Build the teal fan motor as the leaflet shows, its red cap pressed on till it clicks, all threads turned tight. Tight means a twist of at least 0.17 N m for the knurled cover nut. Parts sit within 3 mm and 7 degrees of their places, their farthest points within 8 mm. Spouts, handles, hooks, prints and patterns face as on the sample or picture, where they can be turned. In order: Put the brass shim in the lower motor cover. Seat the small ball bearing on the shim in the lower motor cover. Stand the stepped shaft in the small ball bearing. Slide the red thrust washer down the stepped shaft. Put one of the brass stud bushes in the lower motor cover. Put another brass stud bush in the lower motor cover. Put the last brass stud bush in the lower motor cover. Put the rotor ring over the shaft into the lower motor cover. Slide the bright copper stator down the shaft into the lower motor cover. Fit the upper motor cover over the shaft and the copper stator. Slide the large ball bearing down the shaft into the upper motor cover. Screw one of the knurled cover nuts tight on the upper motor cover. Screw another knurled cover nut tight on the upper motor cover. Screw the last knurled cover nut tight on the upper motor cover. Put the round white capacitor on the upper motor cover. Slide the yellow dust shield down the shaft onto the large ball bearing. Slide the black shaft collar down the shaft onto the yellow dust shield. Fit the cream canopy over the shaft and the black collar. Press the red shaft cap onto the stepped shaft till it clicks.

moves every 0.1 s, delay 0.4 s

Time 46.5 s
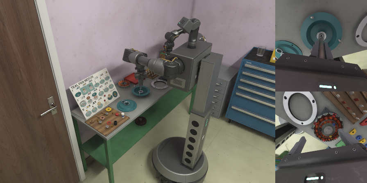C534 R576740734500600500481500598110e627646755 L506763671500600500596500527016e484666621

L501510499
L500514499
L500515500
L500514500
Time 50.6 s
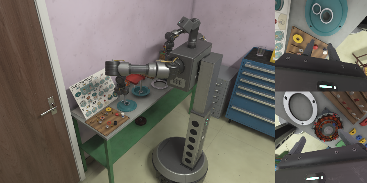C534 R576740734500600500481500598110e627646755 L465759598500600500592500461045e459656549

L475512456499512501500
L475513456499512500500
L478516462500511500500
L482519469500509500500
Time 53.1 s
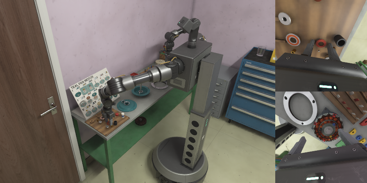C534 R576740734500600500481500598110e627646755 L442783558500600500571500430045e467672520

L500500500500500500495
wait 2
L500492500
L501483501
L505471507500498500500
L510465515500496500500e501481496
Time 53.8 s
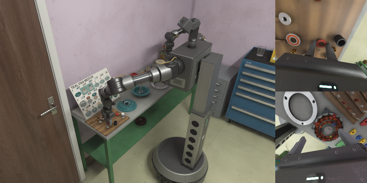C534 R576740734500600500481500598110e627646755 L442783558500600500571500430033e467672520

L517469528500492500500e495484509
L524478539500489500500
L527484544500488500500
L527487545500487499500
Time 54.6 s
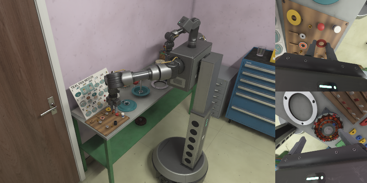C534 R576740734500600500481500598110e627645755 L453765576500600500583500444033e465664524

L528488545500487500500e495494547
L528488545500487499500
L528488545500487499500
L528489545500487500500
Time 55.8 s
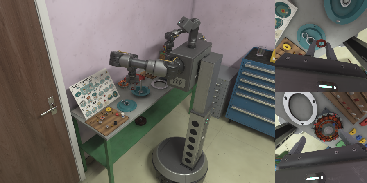C534 R576740734500600500481500598110e627645755 L489749635500600500600500498033e463655584

L523495536500490500500e523498534
L518502528500491500500
L510509517
L504513507
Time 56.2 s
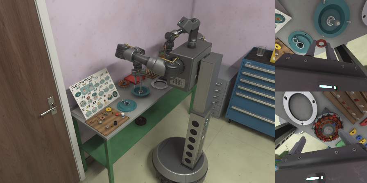C534 R576740734500600500481500598110e627645755 L503744657500600500598500519033e475649609

L501510501
hold
hold
hold
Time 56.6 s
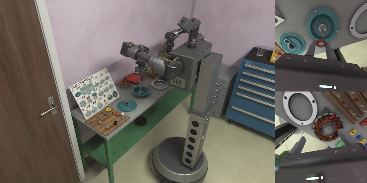C534 R576740734500600500481500598110e627646755 L508747665500600500596500527033e481652617

L499500503498500499500
L498501505495499498500
L498501508492500497500
L498501510490500496500e520498521
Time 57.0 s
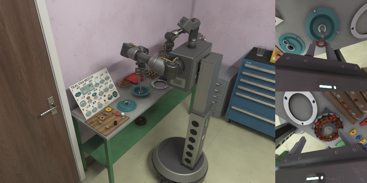C534 R576740734500600500481500598110e627646755 L508748665500600500596500527033e481653617

L498501510491500497500e523495522
L498500508494500498500e518495516
L499500503497500499500
hold
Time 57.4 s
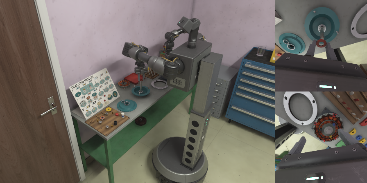C534 R576740734500600500481500598110e627646755 L507748668504600491596499527033e484653621

hold
hold
L500505500
L500510500
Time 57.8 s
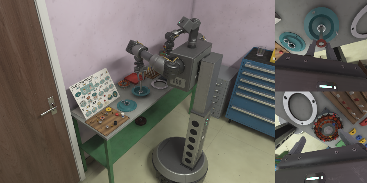C534 R576740734500600500481500598110e627646755 L507748671507598483596498527033e491652628

L500513500
L499515500
L499520499
L500524499
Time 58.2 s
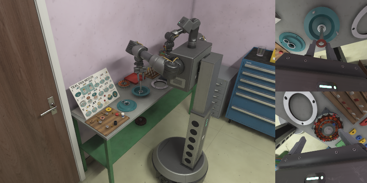C534 R576740734500600500481500598110e627646755 L507750670507598483596498527033e491654628

L500521500502500501500
L500516500504500501500
L499512500508500502500
L499512499511500504500
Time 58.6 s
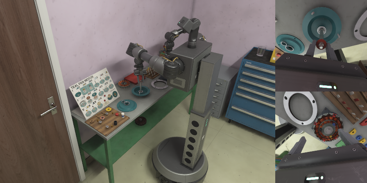C534 R576740734500600500481500598110e627646755 L507756670507598484596498527034e491657629

L500511499513500504500
L500511499514500504500
L500512498513500504500
L500512498513500504500
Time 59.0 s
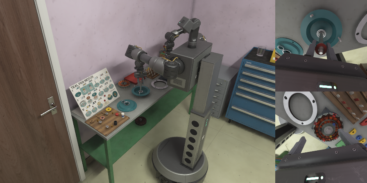C534 R576740734500600500481500598110e627646755 L507761671504600492596499527034e489661627

L500512499514500504500
L500512499514500504506
L500512498513500504504
L500511498513500503500
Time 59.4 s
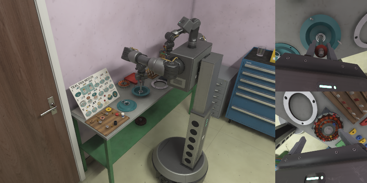C534 R576740734500600500481500598110e627646755 L507764671496599514596500527034e481663618

L500511499511500503500
L500511499509500502506
L500517498505500501504
L499524498
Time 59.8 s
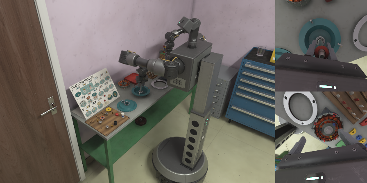C534 R576740734500600500481500598110e627646755 L507766671491595531596500527033e477666613

L499523500501500501490e503516501
L500525498
L498501502500500500507
L497503503
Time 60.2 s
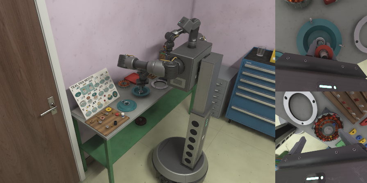C534 R576740734500600500481500598110e627646755 L507771671489590541596499527030e474674608

hold
L500504499500500500500
L501504498
hold
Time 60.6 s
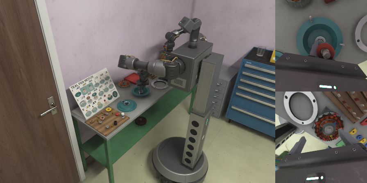C534 R576740734500600500481500598110e627646755 L506771671488590542596500527029e474673608

hold
hold
hold
hold
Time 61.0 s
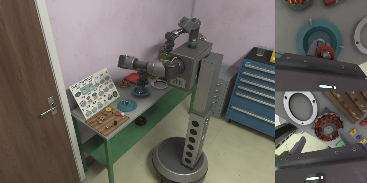C534 R576740733500600500481500598110e627646755 L507771671488590542596500527029e474673608

hold
hold
hold
hold
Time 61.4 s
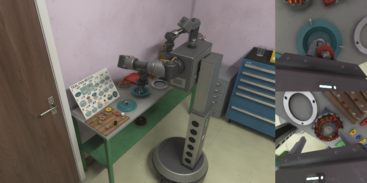C534 R576740734500600500481500598110e627646755 L506771671488590543596500527029e474673608

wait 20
L498504502
L496504504
L496503505
L496503505
L496500504
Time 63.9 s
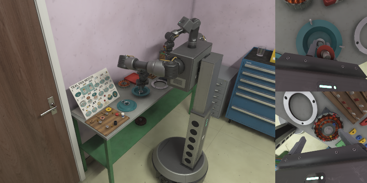C534 R576740734500600500481500598110e627646755 L506771671488590543596500527029e474673608

L498498502
L499495502
L500492501
hold
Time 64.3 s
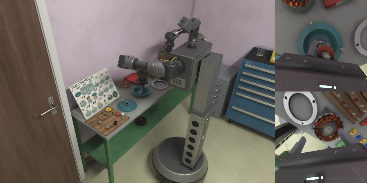C534 R576740734500600500481500598110e627646755 L505771673488590542596500527029e475673609

L500498500
hold
hold
hold
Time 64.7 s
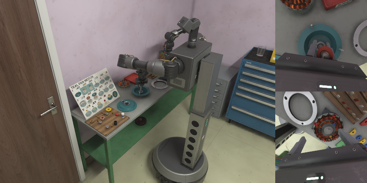C534 R576740734500600500481500598110e627646755 L504769674488590542596500527029e474672609

hold
hold
hold
hold
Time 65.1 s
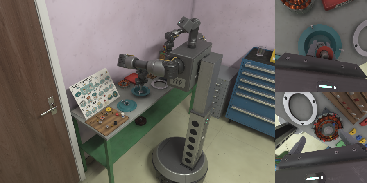C534 R576740734500600500481500598110e627645755 L504769674488590542596500527029e474671609

hold
hold
hold
hold
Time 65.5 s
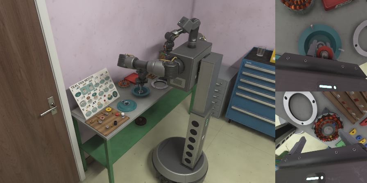C534 R576740734500600500481500598110e627646755 L504769674488590542596500527029e474671609

hold
hold
hold
hold
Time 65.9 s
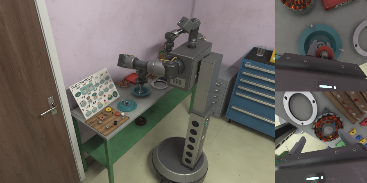C534 R576740734500600500481500598110e627646755 L504769674488590542596500527029e474671609

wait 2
L501500497
L503500495
L504500493
L504500493
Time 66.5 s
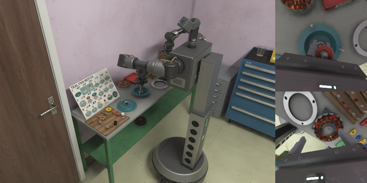C534 R576740734500600500481500598110e627646755 L504769674488590542596500527029e474671609

L503503495
L502507497
L501509498
L500509499
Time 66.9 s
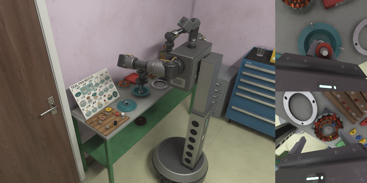C534 R576740734500600500481500598110e627646755 L505769672488590542596500527029e474672608

L500509500
L500508500
L501505500
hold
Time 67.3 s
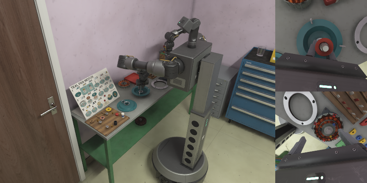C534 R576740734500600500481500598110e627646755 L506771670488590542596500527029e474674608

hold
hold
L500504500
L500508499e501503501
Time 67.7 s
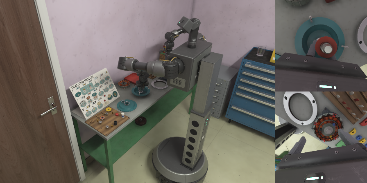C534 R576740734500600500481500598110e627646755 L507775671488590542596500527029e474677608

L500509497
L501506496
L502504494
L502501494
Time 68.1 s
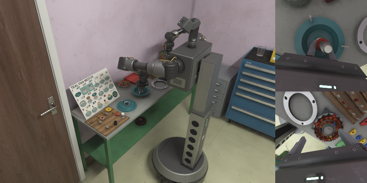C534 R576740734500600500481500598110e627646755 L507775671488590542596500527029e474677608

L502500493
L502500493500500500514
L502501493
L501501494
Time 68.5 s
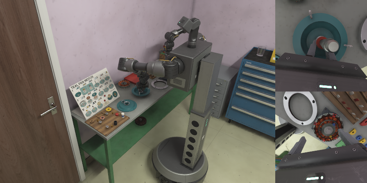C534 R576740734500600500481500598110e627645755 L507778669488590542596500527029e475679607

L501500496
hold
hold
hold
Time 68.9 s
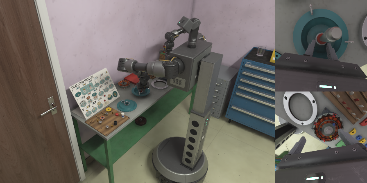C534 R576740734500600500481500598110e627645755 L508778666488590542596500527043e474679606

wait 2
L501493497
L502485493
L502475487
L501467480
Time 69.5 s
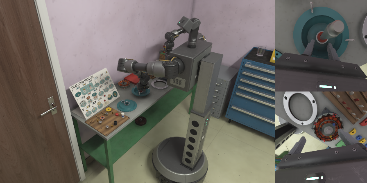C534 R576740734500600500481500598110e627645755 L508778665488590542596500527043e474679605

L494465472499499500500
L486469466497498499486e487466477
L477480462494497498500e485471470
L470492460492496498500e484481462
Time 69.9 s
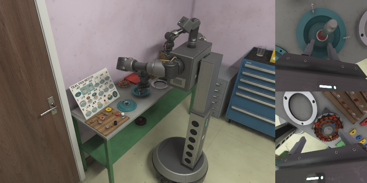C534 R576740734500600500481500598110e627645755 L509772662488590542596500527043e472674604

Re500500500 L465501461492495497500e484490456
L463505461493495497500e486495455
L463507462493496497500e488504450
L463504463493496498500e490507451
